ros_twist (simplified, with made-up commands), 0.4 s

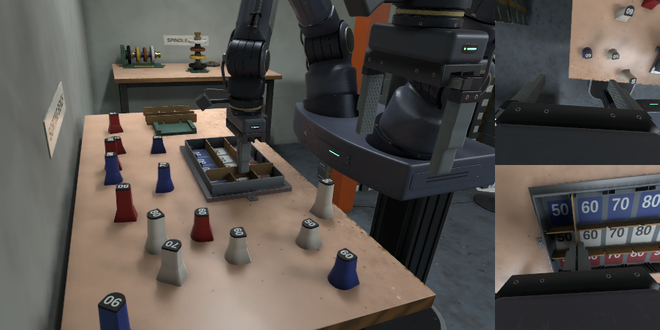R 386 32 40, 0 0 -100, 0 -100 0, 1. L 341 400 228, 0 0 -100, 0 -100 0, 110. Base. Camera 644 700 364, -34 -85 -41, -93 35 5

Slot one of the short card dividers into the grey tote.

right_twist: {linear: {x: 0.001, y: 0.000, z: -0.025}, angular: {x: 0.00, y: 0.00, z: 0.00}}
right_gripper: {position: 0.000}
left_twist: {linear: {x: 0.000, y: 0.000, z: 0.000}, angular: {x: 0.00, y: 0.00, z: 0.00}}
left_gripper: {position: 0.110}
cmd_vel: {linear: {x: 0.000, y: 0.000}, angular: {z: 0.000}}
